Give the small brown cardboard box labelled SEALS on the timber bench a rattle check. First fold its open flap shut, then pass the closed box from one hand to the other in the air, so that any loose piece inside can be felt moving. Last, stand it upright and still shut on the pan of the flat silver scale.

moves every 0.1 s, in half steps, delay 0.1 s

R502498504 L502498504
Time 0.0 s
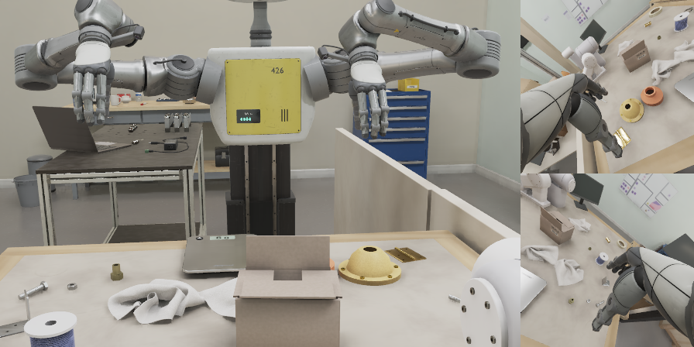C513 R422534526500600500508500400104t509490633i525612635m507613635r489613631e357512609 L556546550500600500492500600104t509510633i525388635m506387635r489387631e637508602

Rt500498500i500503499m500501500
Rt499491496i500512494m500507496r500503498
Rt498481491i500519489m500516490r500508495
Rt498477486i500525480m500523484r500517489
Rt498480486m500521483r500524482
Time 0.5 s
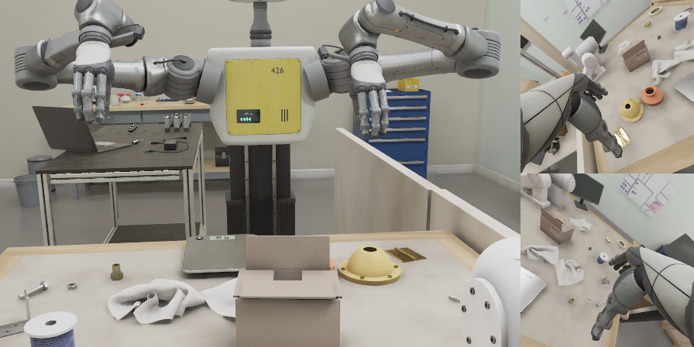C513 R422534526500600500508500400104t507472624i525631624m507628626r489622626e357512609 L556546550500600500492500600104t509510633i525388635m506387635r489387631e637508602

Rm500511489r500517486
Ri500505495m500507493
Rr500506494
Rt500499499i500499501m500501500r500502498
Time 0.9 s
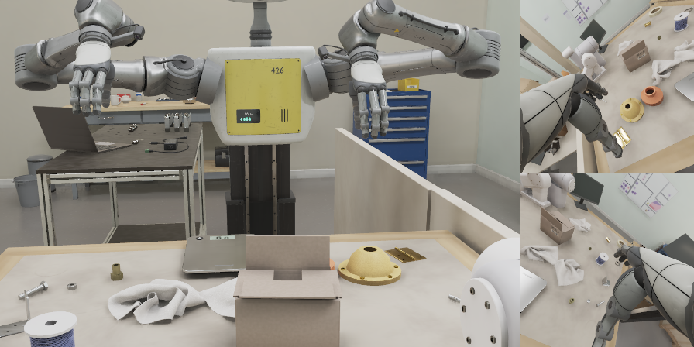C513 R422534526500600500508500400104t506462616i525642612m507642613r488640611e357512609 L556546550500600500492500600104t509510633i525388635m506387635r489387631e637508602

R513504498t500501500i500494505m500495505r500496504
R531512491499502498500t501505503i500491508m500491508r500491509
R556524482500504496500t501508507i500489509m500489509r500489510
R579536475500506496500t501510509i500495504m500495504r500496504
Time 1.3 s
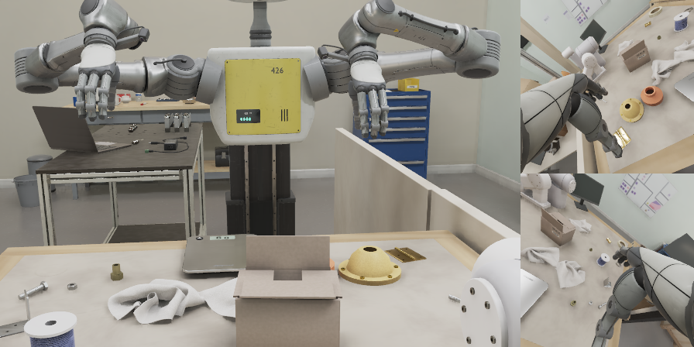C513 R428537523502600501506500400104t506466619i525633620m507634621r488633618e360516603 L556546550500600500492500600104t509510633i525388635m506387635r489387631e637508602

R593542467499506494500t500503504i500495504m500495504r500496503
R598544467499504494500t500503503
R597546470499506494500t500502501i500499500m500499500
R595544471497506495500t499509505i500496502m500498501 L500498504
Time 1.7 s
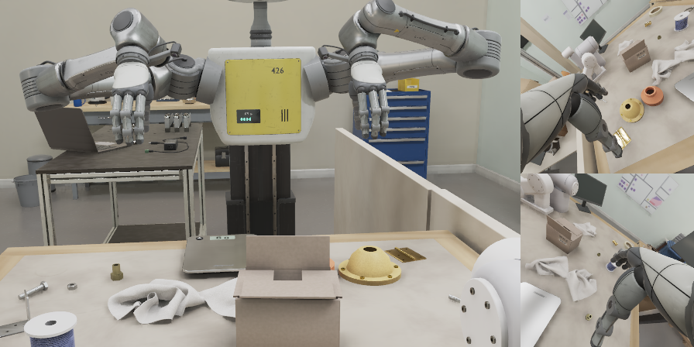C513 R449547516506600501502501400104t507472625i525629624m507629624r489629621e373526586 L556546550500600500492500600104t509510633i525388635m506387635r489387631e637508602

R594544469497506495500t500501501i500500501m500500501
R596544468498506492500t499501500i500499501m500499501
R594544469498506492500t500497498i500496504m500494504r500495504
R594544469499506494500t500500499i500498501m500498501r500498502
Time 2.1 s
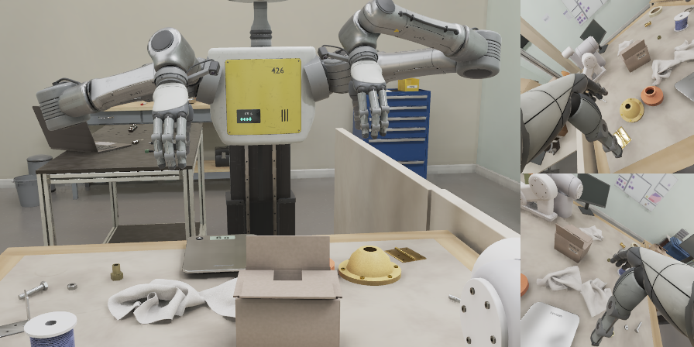C513 R469556508511599500497500400104t507475626i525627626m507627626r489628622e389536573 L556546550500600500492500600104t509510633i525388635m506387635r489387631e637508602

R594544469497506495500t500499499i500502499m500501499r500501499e580534458
R593546467496506493500e580528463
R591544468498506492500m500502499e582530468
R591544468498504492500
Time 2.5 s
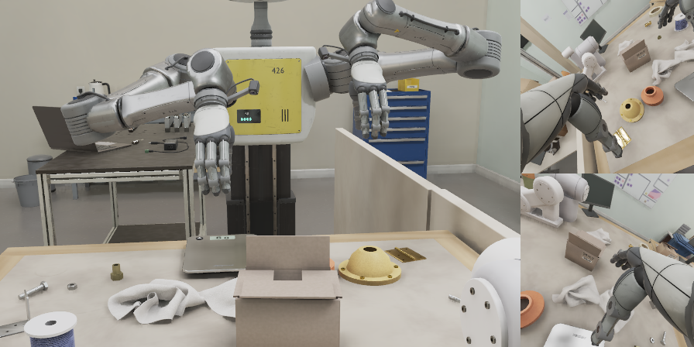C513 R490566501515599499493501400104t507475626i525629625m507628625r488629621e407542564 L557546550500600500492500600104t509510633i525388635m506387635r489387631e637508602

R591544468496506493500
R590544469496506493500
R574536474497504495500
R551524482497504495500
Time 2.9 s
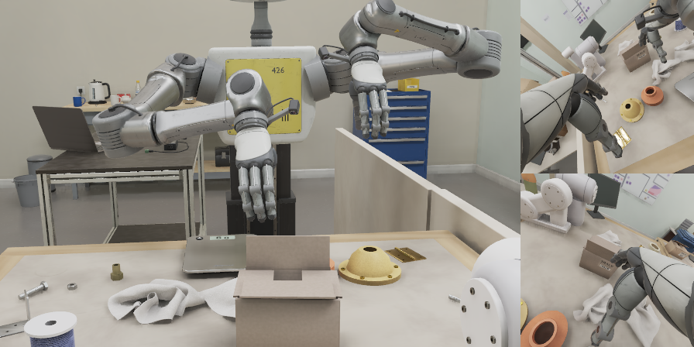C513 R510576494519598498489500401104t507475626i525629625m507628625r489629621e425548560 L557546550500600500492500600104t509510633i525388635m506387635r489387631e637508602

R527514491
hold
hold
hold
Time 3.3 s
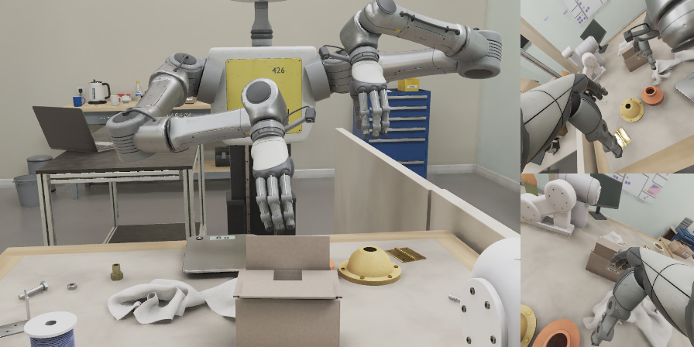C513 R514578492520598497488500401104t507475626i525629625m507628625r489629621e428549560 L557546550500600500492500600104t509510633i525388635m506387635r489387631e637508602

hold
R498498501
hold
R497496504
hold
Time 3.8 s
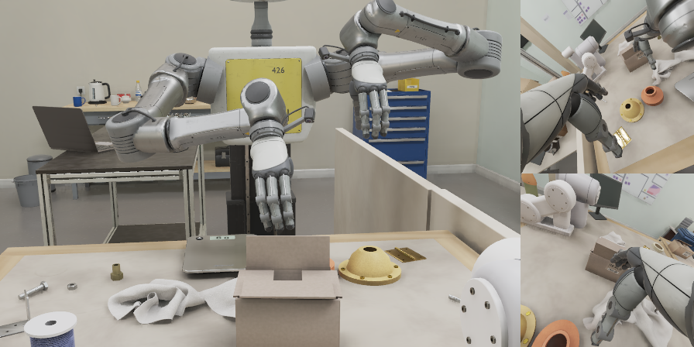C513 R514578492521598497488500401104t507475626i525629625m507628625r489629621e428549560 L557546550500600500492500600104t509510633i525388635m506387635r489387631e637508602

hold
R496498500
R497502484
R497508466e514488493
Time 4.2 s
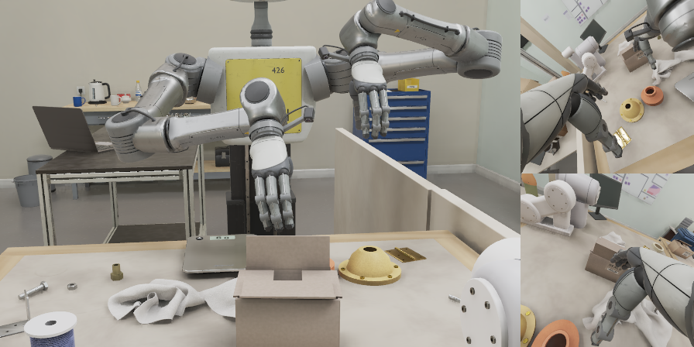C513 R513578491521598497488500401104t507475626i525629625m507628625r489629621e429549560 L557546550500600500492500600104t509510633i525388635m506387635r489387631e637508602

R497512448
R495512436
R495512436
R494514443
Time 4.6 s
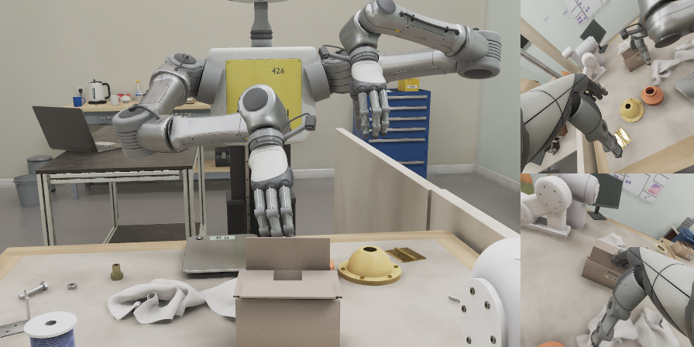C513 R513581478520598498488501401104t507475626i525629625m507628625r489629621e434546558 L557546550500600500492500600104t509510633i525388635m506387635r489387631e637508602

R495518458
R494526474
R496530487
R496524493m500501500
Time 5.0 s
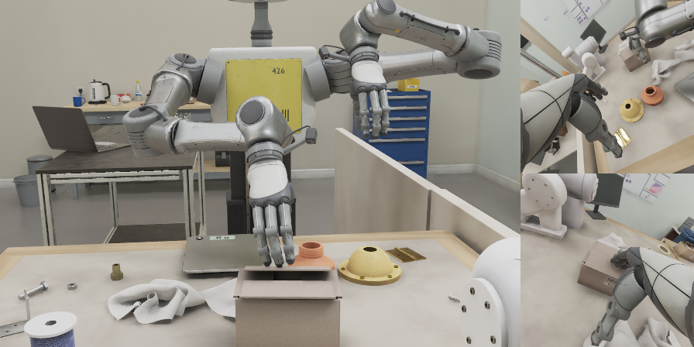C513 R513586471520598498488500401104t507475626i525629625m507628625r489629621e439547558 L557546550500600500492500600104t509510633i525388635m506387635r489387631e637508602

R497496495
R493472490501500497500m499501500
R478464464501500488500
R463472438499500480500e504476494
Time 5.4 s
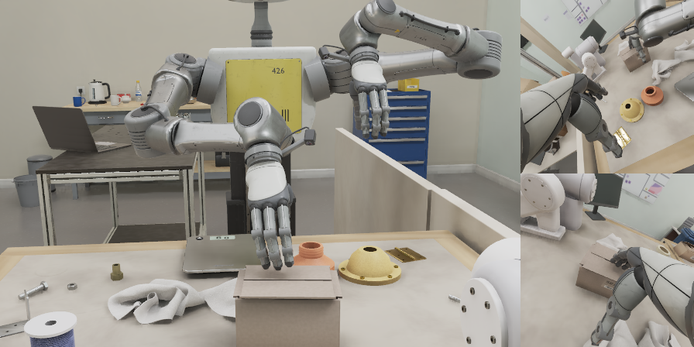C513 R511583466524597498488501401104t507475626i525629625m506629625r489629621e439545558 L557546550500600500492500600104t509510633i525388635m506387635r489387631e637508602

R453484423498502474500e513478494
R449492420497502472500m501500500
R460498437496502478500
R473498460497502484500
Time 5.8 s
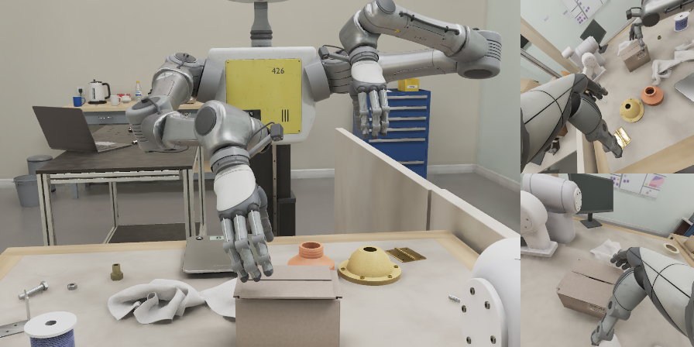C513 R503582450541591497488502401104t507474626i525629625m507629625r489629621e442541557 L557546550500600500492500600104t509510633i525388635m506387635r489387631e637508602

R485496483
hold
R497496504
hold
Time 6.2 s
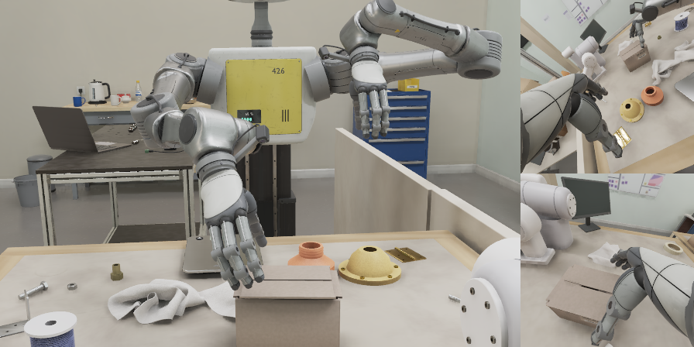C513 R501581447544590496488502401104t507475626i525629625m507629625r489629621e444540556 L557546550500600500492500600104t509510633i525388635m506387635r489387631e637508602

hold
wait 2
R497498508
R497498508
hold
